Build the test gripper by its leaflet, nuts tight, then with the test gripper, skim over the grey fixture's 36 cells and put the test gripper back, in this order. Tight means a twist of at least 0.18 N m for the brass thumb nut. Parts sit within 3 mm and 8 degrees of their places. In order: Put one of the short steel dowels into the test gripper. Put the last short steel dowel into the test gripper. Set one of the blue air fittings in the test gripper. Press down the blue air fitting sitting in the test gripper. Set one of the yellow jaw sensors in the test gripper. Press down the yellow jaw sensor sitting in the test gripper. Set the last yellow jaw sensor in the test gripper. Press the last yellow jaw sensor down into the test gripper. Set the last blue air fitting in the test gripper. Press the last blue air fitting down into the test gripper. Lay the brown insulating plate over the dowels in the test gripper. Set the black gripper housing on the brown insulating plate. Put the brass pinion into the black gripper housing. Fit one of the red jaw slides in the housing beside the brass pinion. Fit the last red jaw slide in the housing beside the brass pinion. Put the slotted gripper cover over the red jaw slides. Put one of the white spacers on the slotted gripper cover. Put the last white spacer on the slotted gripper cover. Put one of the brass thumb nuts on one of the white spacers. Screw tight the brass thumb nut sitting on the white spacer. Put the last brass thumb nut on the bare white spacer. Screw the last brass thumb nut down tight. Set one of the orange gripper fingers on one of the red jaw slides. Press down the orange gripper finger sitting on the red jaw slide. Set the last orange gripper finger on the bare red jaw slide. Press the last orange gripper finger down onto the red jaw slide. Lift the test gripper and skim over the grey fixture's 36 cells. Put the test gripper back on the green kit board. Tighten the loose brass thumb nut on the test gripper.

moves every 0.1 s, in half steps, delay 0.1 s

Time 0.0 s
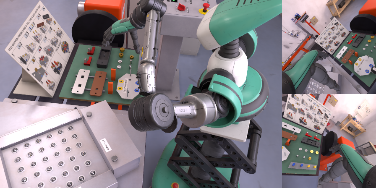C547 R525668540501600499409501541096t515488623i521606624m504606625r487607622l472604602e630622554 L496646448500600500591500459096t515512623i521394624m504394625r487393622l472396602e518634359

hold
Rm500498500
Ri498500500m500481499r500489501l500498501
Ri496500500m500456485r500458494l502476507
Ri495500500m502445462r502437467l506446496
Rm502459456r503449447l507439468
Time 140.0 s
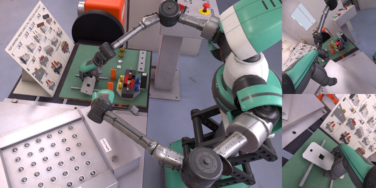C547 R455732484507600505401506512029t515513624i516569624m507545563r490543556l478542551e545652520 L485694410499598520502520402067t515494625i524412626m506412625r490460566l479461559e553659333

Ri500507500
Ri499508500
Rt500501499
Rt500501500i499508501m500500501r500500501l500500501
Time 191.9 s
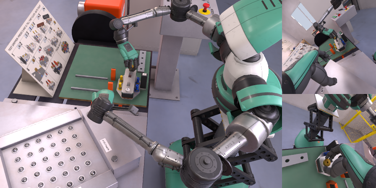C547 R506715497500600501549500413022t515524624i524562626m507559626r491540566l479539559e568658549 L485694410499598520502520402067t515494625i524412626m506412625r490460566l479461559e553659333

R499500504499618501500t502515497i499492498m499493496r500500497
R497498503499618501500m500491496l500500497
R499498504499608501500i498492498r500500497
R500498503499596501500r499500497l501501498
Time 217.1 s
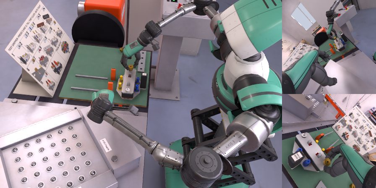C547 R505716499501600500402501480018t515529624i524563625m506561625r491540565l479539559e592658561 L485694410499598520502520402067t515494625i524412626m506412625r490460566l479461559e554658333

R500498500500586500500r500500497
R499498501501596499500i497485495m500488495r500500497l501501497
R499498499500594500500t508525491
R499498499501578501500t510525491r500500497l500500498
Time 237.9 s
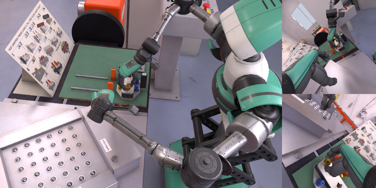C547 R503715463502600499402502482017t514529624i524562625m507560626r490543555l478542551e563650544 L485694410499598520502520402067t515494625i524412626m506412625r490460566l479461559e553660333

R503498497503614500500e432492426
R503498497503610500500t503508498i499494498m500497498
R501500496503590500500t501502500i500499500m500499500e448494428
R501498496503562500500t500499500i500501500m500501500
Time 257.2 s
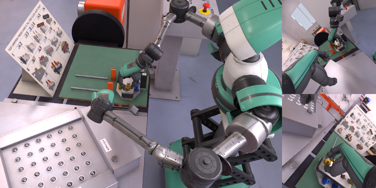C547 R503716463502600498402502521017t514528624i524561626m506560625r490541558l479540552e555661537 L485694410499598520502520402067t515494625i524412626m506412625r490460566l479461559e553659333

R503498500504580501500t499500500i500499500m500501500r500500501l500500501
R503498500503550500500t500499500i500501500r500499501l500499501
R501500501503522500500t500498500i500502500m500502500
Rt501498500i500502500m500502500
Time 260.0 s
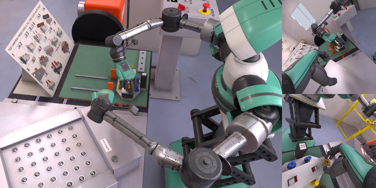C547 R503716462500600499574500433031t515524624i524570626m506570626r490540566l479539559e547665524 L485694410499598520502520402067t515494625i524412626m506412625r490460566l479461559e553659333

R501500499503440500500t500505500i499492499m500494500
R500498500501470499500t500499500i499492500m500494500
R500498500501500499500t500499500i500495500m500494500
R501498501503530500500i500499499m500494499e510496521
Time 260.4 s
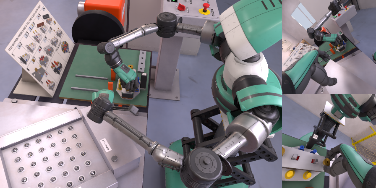C547 R503715461500600499593499463021t515526625i524562627m506562626r490540566l479539559e544665517 L485694410499598520502520402067t515494625i524412626m506412625r490460566l479461559e553659333

R501500501503560500500m500494500
R499500501500590500500m500494500e538500572
R499500501500610500500t500507499i499494499m500498499
R500498503500618500500t501514497i499492499m500496497r500501498l500500498
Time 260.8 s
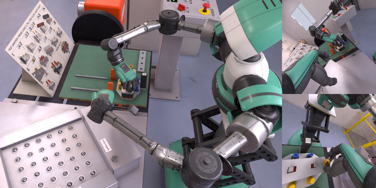C547 R503716461500600501563500422020t515524625i524561625m506558627r490540566l479539559e551665531 L485694410499598520502520402067t515494625i524412626m506412625r490460566l479461559e553659333

R501500504497618500500t502518496i499490498m499494496r500500497l501500497e568490585
R501500504497614500500t504516496m499492496
R501500504497608500500r500500497l501501497
R503500503499598501500r500500497
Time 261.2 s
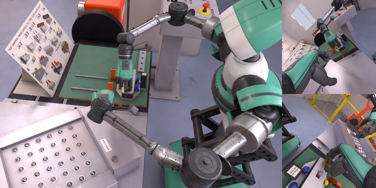C547 R502716462501600501484501401017t513528624i524560626m506559626r490540563l479539557e563662546 L485694410499598520502520402067t515494625i524412626m506412625r490460566l479461559e553659332

R503500503500592500500t505514496l500500498e528476523
R503500500500590500500r500501497l500500498
R503502500500590500500
R503502500500592500500r500501497l500501498
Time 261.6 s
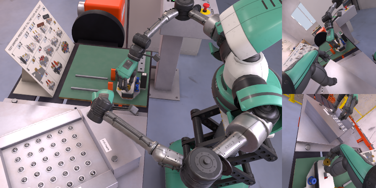C547 R502716462501600500425501433017t514527624i525560626m506559626r490540559l479540554e567659548 L485694410499598520502520402067t515494625i524412626m506412625r490460566l479461559e553659333

R504500499500600500500
R506500500500612500500
R506500500500618500500t505514496i497490496m500492496r500501499l500501499
R504500499501618501500t504512497i498491497m500493497e430504420
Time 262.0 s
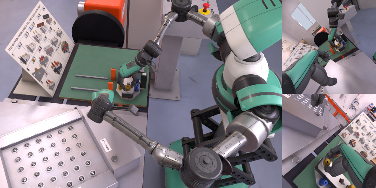C547 R502716463502600499400502504017t514528624i525560626m506559626r490541557l478541552e558660540 L485694410499598520502520402067t515494625i524412626m506412625r490460566l479461559e553659333

R504500499504600501500t501505499i499496499m500497499
R504498499504574501500t499500500i501500500m500501500r500499500l500499501
R501498499503544500500t499499500i500501500m500501500
Rt500498500i500502500m500502500
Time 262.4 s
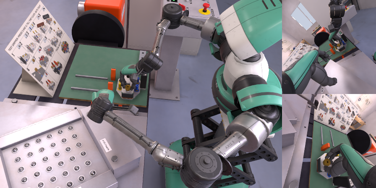C547 R503716463500600499423501563019t513526624i525561626m506560626r490541557l478541552e549662528 L485694410499598520502520402067t515494625i524412626m506412625r490460566l479461559e553659333

Rt501498500i500502500m500502500
R501500499t501496500i500505500m499505500r500500501
Rt501495500i500509500m500509500r500500504l501499503
Rt501497500i499507499m500507499r500499504l501499504
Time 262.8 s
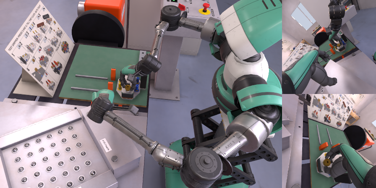C547 R503716463501600500425501566026t514523624i525565626m506564626r490540558l478540553e548662527 L485694410499598520502520402067t515494625i524412626m506412625r490460566l479461559e553659333

Rt501501500r500500506l501500503
R500500500t501503500l500500502
Rr500501503l500500502
Rr500500502
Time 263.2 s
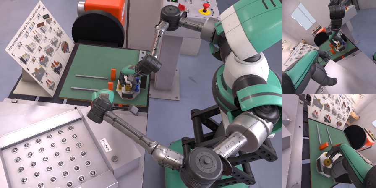C547 R503716463501600500425501566032t515523624i524570625m506570625r490540564l478540557e548662527 L485694410499598520502520402067t515494625i524412626m506412625r490460566l479461559e553659333

Ri500499500r500500502l500500502
hold
R500500500500490500500
R500500500497466500500l501500501
R500498503497442500500e532486550
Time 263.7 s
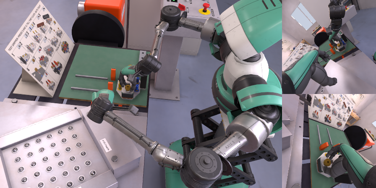C547 R503716463501600500421501561031t515524624i524570625m506570625r490540566l478539559e550662530 L485694410499598520502520402067t515494625i524412626m506412625r490460566l479461559e553659333

R500498503500422500500
R501498501501412501500
R500498500499410501500
R500498500499416501500t500505500i500496500m500496500e554496554
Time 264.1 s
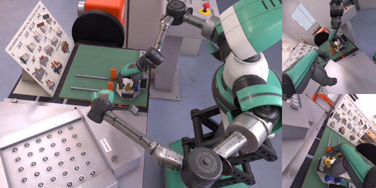C547 R503716463501600500400501508031t515524624i524569625m506570625r490540566l479539560e560660542 L485694410499598520502520402067t515494625i524412626m506412625r490460566l479461559e553659333

R501498501499432501500m500495500
R501498501499454501500t500505500i500496500
R500500500t500505500i500496500m500495500
R500500500499494501500t500502500i500496500m500495500
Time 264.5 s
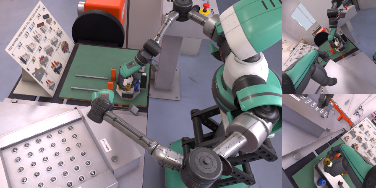C547 R503716463500600500406500466022t515528625i524565625m506565625r490540566l479539560e565660547 L485694410499598520502520402067t515494625i524412626m506412625r490460566l479461559e553659333

Rt500499500i500495500m500495500
R500500500499508499500i500501500m500495500
R500500500499526499500t500505499i500498499m500499499
R500500500501550499500t501517496i499493498m500495498r500500498l500500498
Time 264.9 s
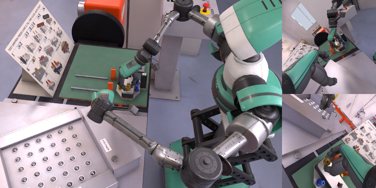C547 R503716463501600499405500469020t515527625i524564626m506560626r490540566l479539560e565660547 L485694410499598520502520402067t515494625i524412626m506412625r490460566l479461559e553659333

R501500499501574499500t503526491i498488496m500491495r500500497e458496463
R500498500500590500500t504530489i497486496m499487494l500500497
R499498499500596500500t505528489i497486495r500500497
R499498499501590499500m499487494r500500497l501501498e444504429
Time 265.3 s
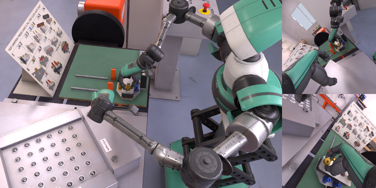C547 R503716463501600498403501524015t513531624i524562625m506560625r490540563l479540557e555661537 L485694410499598520502520402067t515494625i524412626m506412625r490460566l479461559e553659333

R497498500503572500500t506529488i498486495r500500497l501501498
R497498500503550500500r500500497l501501498
R497498500500526500500
R497498500500508500500r500501497l500500498
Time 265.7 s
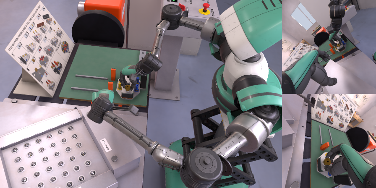C547 R503716463501600499424501565015t513531624i523562625m506559625r490540560l479541554e549662528 L485694410499598520502520402067t515494625i524412626m506412625r490460566l479461559e553659333

hold
Rl500500498
hold
Rt507529489r499501499l500501499
R497498500500498500500t504518495i499492498m500493497
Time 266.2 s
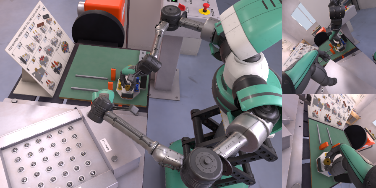C547 R503716463501600499425501566015t513530624i523562625m506559625r491541557l479541552e549662528 L485694410499598520502520402067t515494625i524412626m506412625r490460566l479461559e553659333

R497498500500490500500t501503500i500499500m500499500r500500501l500500501
R497498500500486500500t500499500i500501500m500501500r501499501
Rt500499500i500501500m500502500
R499498499500490500500t499499499i500502499m500502499
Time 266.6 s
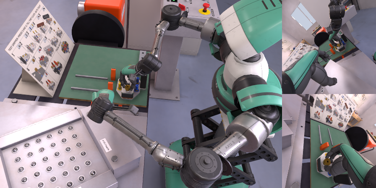C547 R503716463501600499421501561019t513528625i524563625m506560625r491541558l478541553e549662529 L485694410499598520502520402067t515494625i524412626m506412625r490460566l479461559e553659333

R500500500500476500500t500499499i500503500m500503500
R499500501499456501500t501495499i500507500m500508500r500500502l500500501e524488535
R499498501499432501500i500505501r499500504l500499504
R501498501500416500500t501498500i500503500r499499503l500499503
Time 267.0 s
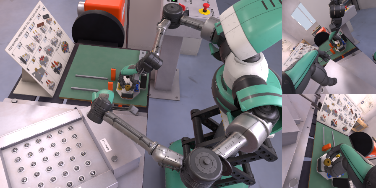C547 R502716463501600499409501540028t514524624i524568625m506566625r491541559l478541553e554660536 L485694410499598520502520402067t515494625i524412626m506412625r490460566l479461559e553659333

R501498501500410500500l500500503
R503500500499416501500t501505501i500495500m501496501r500500505l501499504e552496550
R500500500497432503500m501496500
R500498500499454501500t501505500i500495500m500495500
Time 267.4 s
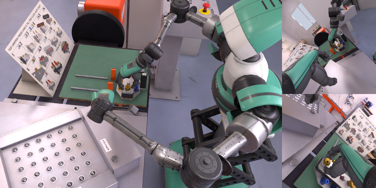C547 R503716463501600500402501480027t514525624i524567626m506567626r490540564l479539558e564659546 L485694410499598520502520402067t515494625i524412626m506412625r490460566l479461559e553659333

R500500500499478501500t500506500i500494500m500494500
Ri500496500
Rt500500499i500499500m500495500
R501500501500508500500t500500499m500494500
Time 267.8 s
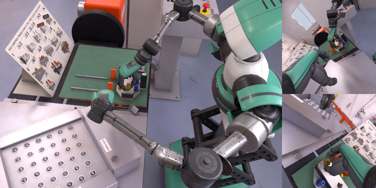C547 R502716463500600499406500465019t515528625i524564626m506561626r490540566l479539560e566660547 L485694410499598520502520402067t515494625i524412626m506412625r490460566l479461559e553659333

R501500501500526497500t501507499i499495499m500498499
R501500499500548497500t501518496i499489497m500494497r500500498l500500498
R501500499500574500500t503527491i498485495m499490494r500500497l500500497e458498463
R501500499500590500500t505530488i497484494m499487493
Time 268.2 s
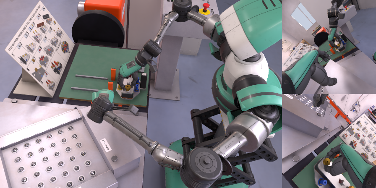C547 R503716463501600499400501490016t513530625i524562626m507560626r490540565l479539559e561660543 L485694410499598520502520402067t515494625i524412626m506412625r490460566l479461559e553659333

R499500499501596499500r500500497l501500497
R499498499501590499500i497484494m499487493r500500497e445502430
R500498500503572500500t508530489m499487494l501501498
R500498500503550500500r500500497l500500498
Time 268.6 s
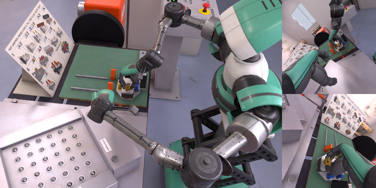C547 R503716463501600498415502553014t511531624i524561625m506559625r490540561l479539555e550661530 L485694410499598520502520402067t515494625i524412626m506412625r490460566l479461559e553659333

R499498501500526500500
R499498501500508500500t510530488r500501497l500500498
hold
Rt512530488l500501498
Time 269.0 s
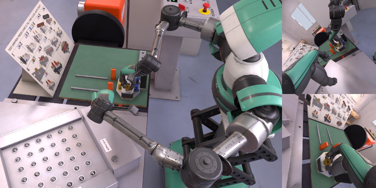C547 R503716463501600499425501566014t510531624i525560625m506560625r491541558l479539553e549662528 L485694410499598520502520402067t515494625i524412626m506412625r490460566l479461559e553659333

Rr499501498
hold
R497498500500498500500t507519494i498491497m500492496r500501500
R497498500500490500500t501503499i500498499m500499499r501500501l500500501
